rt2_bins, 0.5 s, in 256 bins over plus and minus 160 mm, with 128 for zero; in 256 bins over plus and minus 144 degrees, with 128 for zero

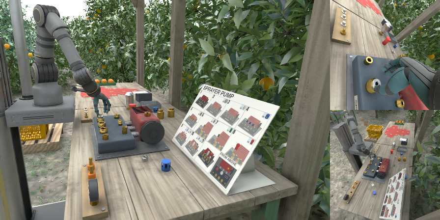R 305 -144 107, 1 1 -100, 77 64 1, 39, tips 12 14 104, 20 65 105, 5 66 105. Base. Camera 227 -1216 412, 35 90 -27, 94 -35 3

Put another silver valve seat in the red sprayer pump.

0 202 184 131 128 128 123 124 128 128 128 128 128 128 129 127 128 128 128 128
